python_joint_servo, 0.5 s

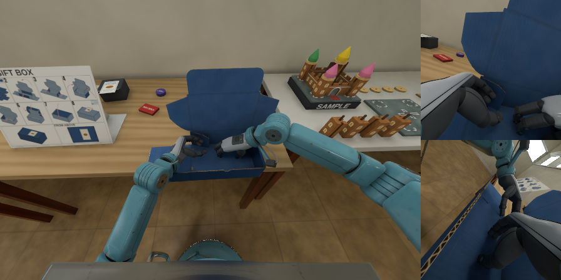R joints 58 39 -63 109 65 -59 -27, 469 -76 818, 18 -1 -98, 14 99 2, 49, tips 16 17 124, 21 81 126, 4 82 125. L joints 4 4 -20 121 8 -49 64, 489 34 848, 33 -79 -52, -93 -38 0, 32, tips 15 -23 124, 22 -70 125, 4 -70 125. Torso joints 252. Base. Head 0 52. Camera 164 -1 1300, 62 0 -78, 0 -100 0
right.servo_j([1.004, 0.673, -1.103, 1.898, 1.140, -1.025, -0.465])
right.gripper.move(0.049)
right.move_thumb(0.016, 0.017, 0.124)
right.move_index(0.021, 0.081, 0.126)
right.move_middle(0.004, 0.082, 0.125)
left.servo_j([0.078, 0.072, -0.353, 2.111, 0.142, -0.854, 1.115])
left.gripper.move(0.032)
left.move_thumb(0.015, -0.023, 0.124)
left.move_index(0.022, -0.070, 0.125)
left.move_middle(0.004, -0.070, 0.125)
torso.move(0.252)
base.move(0.000, 0.000, 0.000)
head.move(0.001, 0.901)

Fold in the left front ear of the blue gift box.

right.servo_j([0.981, 0.673, -1.112, 1.866, 1.141, -0.995, -0.498])
right.gripper.move(0.060)
right.move_thumb(0.017, 0.009, 0.125)
right.move_index(0.021, 0.085, 0.126)
left.servo_j([0.109, 0.693, -0.292, 2.126, 0.946, -0.661, 0.891])
left.gripper.move(0.033)
left.move_thumb(0.015, -0.022, 0.124)
left.move_index(0.021, -0.071, 0.125)
left.move_middle(0.004, -0.072, 0.125)
